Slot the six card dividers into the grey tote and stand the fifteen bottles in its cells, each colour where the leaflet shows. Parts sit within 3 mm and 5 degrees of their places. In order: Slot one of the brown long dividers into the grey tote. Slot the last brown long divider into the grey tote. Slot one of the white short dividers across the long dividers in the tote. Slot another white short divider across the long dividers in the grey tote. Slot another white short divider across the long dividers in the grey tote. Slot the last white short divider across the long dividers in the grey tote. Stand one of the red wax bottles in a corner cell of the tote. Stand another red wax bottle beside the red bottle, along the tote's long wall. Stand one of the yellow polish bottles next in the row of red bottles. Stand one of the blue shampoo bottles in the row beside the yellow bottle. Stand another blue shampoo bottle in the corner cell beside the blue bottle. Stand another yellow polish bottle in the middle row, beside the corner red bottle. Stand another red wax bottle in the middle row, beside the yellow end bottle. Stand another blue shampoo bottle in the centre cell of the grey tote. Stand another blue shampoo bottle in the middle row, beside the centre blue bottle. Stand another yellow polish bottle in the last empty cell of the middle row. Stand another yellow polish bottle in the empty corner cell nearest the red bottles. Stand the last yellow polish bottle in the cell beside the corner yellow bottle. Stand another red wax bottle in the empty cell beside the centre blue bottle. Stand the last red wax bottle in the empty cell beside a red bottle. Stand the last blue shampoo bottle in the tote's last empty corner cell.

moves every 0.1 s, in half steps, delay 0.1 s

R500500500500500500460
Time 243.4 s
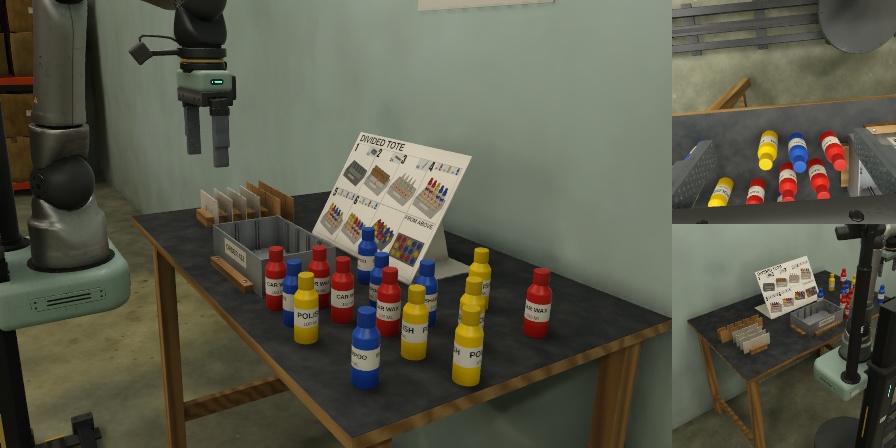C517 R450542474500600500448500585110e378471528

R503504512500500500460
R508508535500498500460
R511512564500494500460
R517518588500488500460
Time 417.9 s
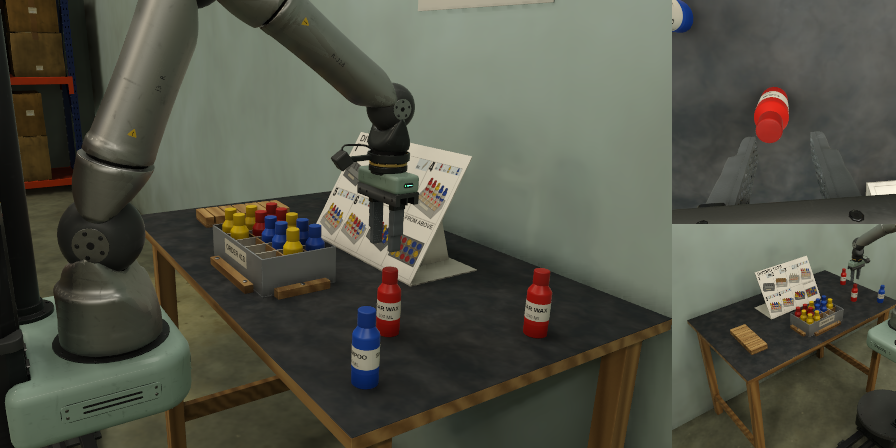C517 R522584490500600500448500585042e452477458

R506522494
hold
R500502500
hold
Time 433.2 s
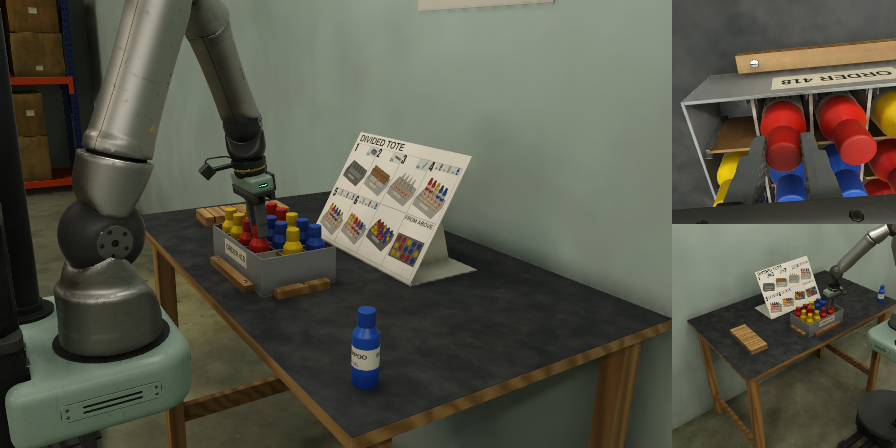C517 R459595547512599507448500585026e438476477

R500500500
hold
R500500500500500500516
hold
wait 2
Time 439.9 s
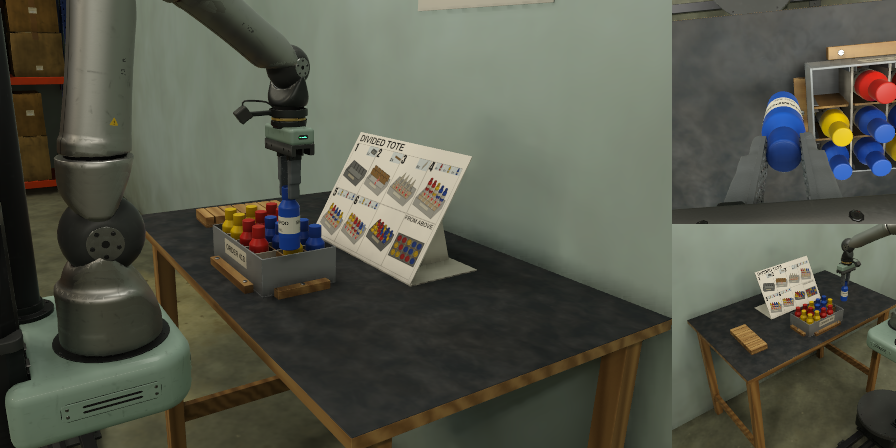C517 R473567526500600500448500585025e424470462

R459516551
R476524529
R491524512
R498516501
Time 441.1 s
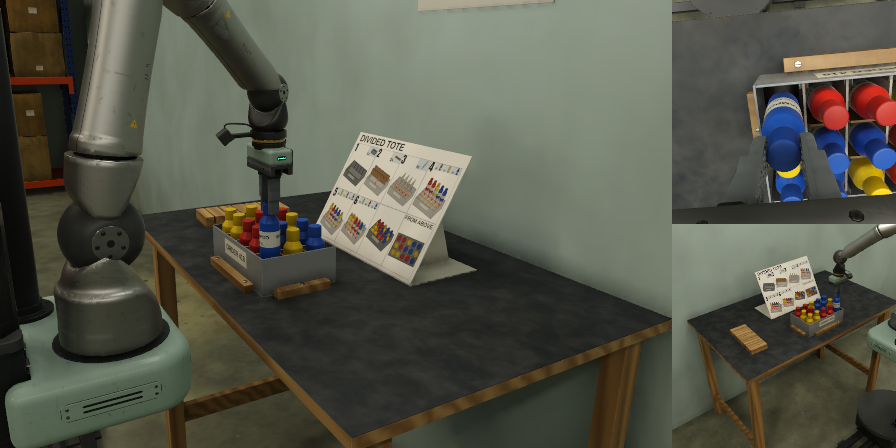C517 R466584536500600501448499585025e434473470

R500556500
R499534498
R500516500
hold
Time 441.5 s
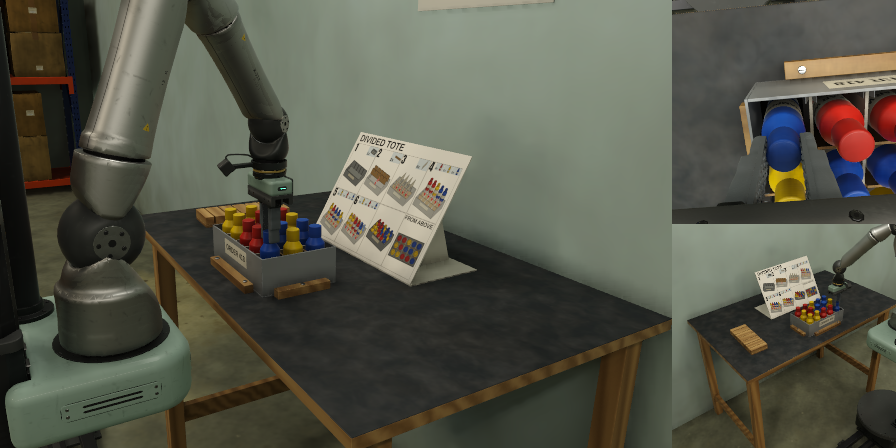C517 R466594536500600501448499585025e439475474

hold
R500502500502500499517
hold
hold
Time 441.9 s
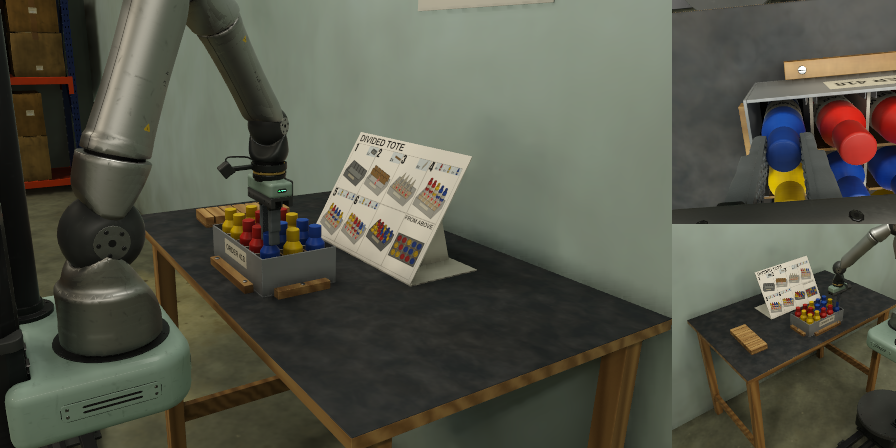C517 R466595536500600502448499585042e439475474

hold
R500496500
R500482500
R500462500
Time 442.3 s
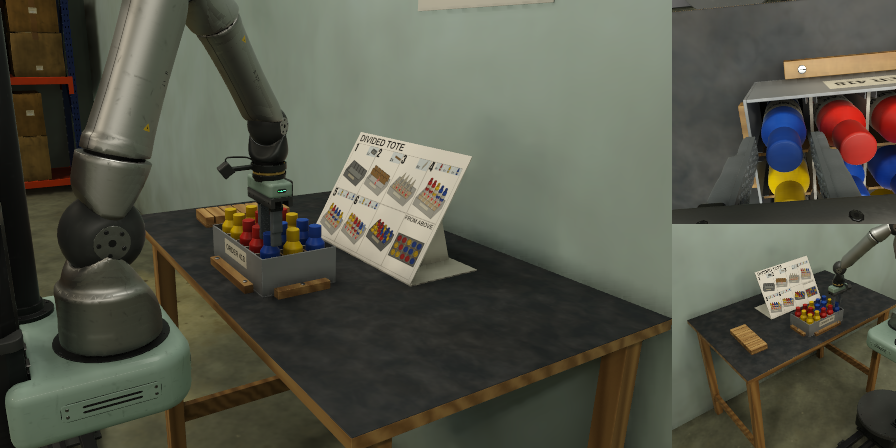C517 R466593536500600502448499585042e438475473

R499438498
R500420500
R500420500
R500432500
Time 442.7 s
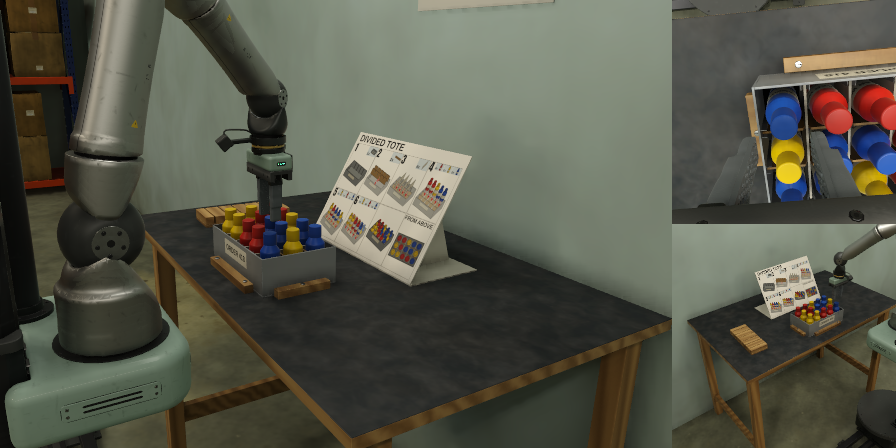C517 R466580536501600502448498585042e431472468

R500452500
R500470500
R501486502
hold
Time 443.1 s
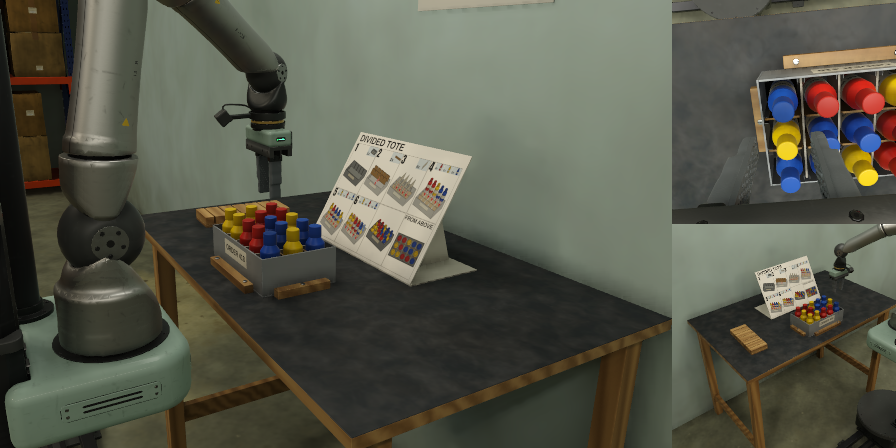C517 R466570536500600502448499585042e426471464

hold
hold
hold
hold
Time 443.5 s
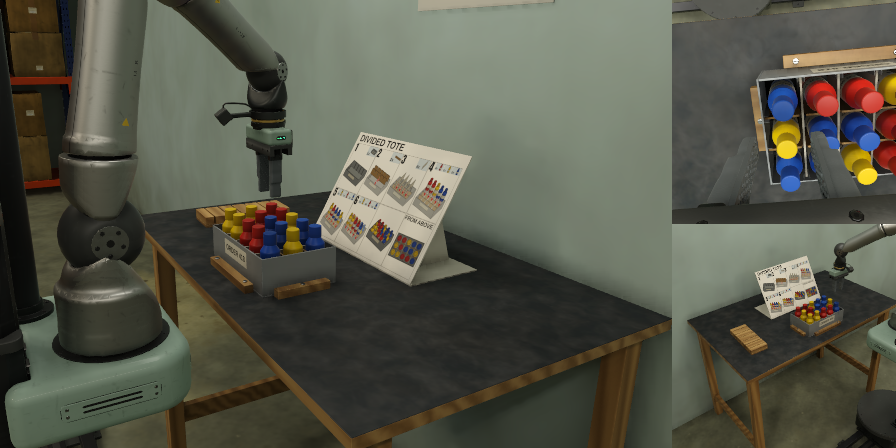C517 R466570536500600502448499585042e426471464

hold
hold
hold
hold
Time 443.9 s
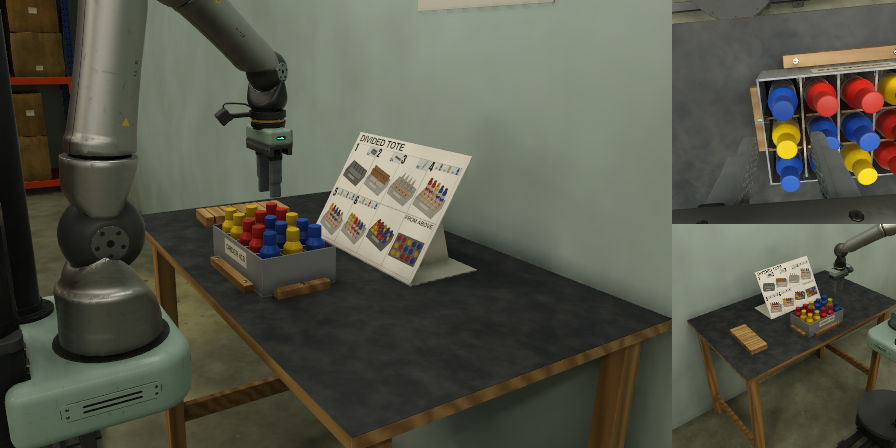C517 R466570536500600502448499585042e426471464

done
